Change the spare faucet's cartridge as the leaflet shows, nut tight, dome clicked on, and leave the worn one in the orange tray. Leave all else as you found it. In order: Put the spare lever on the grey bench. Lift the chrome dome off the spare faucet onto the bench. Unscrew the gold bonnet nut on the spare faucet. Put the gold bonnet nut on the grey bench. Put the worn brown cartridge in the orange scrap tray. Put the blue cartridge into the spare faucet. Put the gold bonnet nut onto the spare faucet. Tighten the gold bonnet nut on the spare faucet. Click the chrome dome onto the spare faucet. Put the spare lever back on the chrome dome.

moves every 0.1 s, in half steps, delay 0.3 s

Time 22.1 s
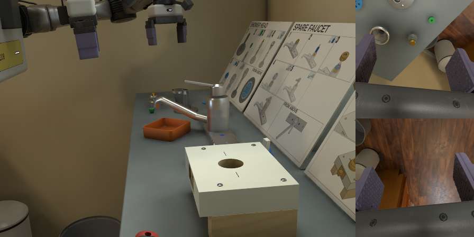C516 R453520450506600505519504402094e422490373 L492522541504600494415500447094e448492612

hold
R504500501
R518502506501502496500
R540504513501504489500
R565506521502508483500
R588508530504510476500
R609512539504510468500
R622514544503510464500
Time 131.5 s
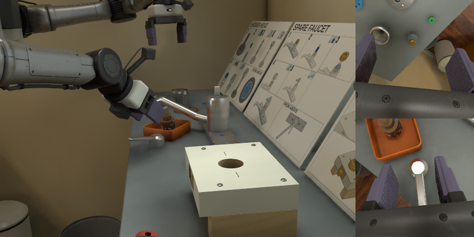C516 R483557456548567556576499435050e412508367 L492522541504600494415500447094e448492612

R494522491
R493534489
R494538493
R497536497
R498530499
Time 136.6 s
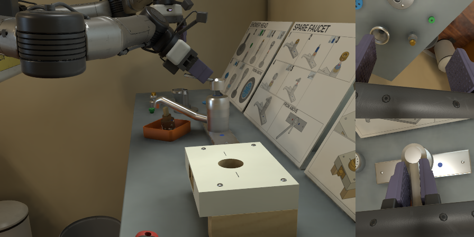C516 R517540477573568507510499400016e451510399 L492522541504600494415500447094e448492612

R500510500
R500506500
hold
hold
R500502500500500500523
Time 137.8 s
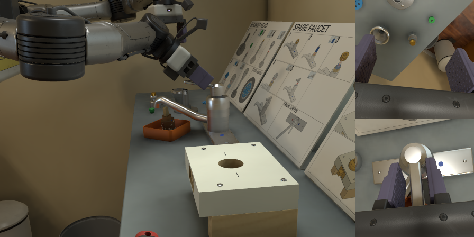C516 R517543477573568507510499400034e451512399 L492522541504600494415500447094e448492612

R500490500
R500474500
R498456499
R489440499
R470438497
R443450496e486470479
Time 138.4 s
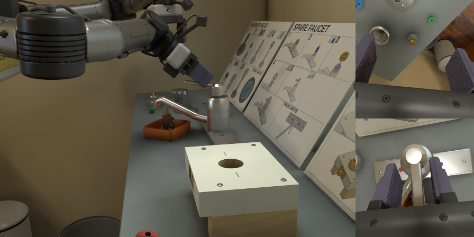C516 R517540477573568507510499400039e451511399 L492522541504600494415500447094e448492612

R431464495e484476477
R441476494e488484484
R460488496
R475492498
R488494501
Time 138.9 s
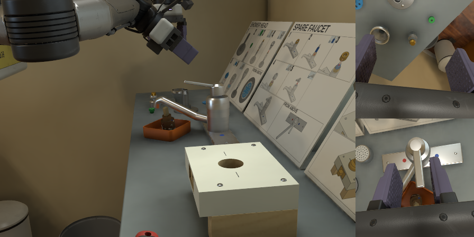C516 R505526476574567507510499400039e448503394 L492523541504600494415500447094e448492612

hold
hold
R500500500
hold
hold
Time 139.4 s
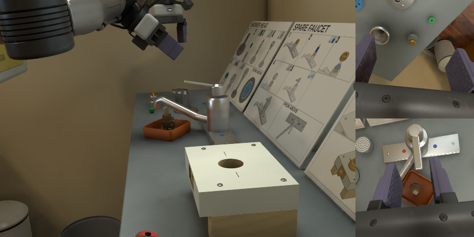C516 R500524476574567507510499400039e448502393 L492522541504600494415500447094e448493612

hold
hold
hold
hold
hold
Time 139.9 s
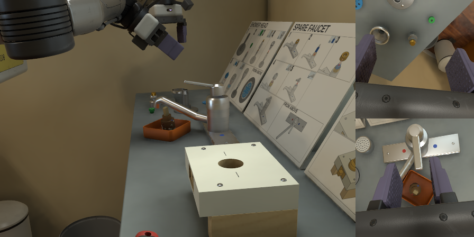C516 R500524476573568507510499400039e448502393 L492522541504600494415500447094e448493612

hold
hold
hold
hold
hold
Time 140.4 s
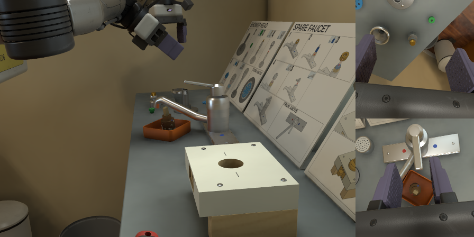C516 R500524476573568507510499400039e448502393 L492522541504600494415500447094e448493612

done
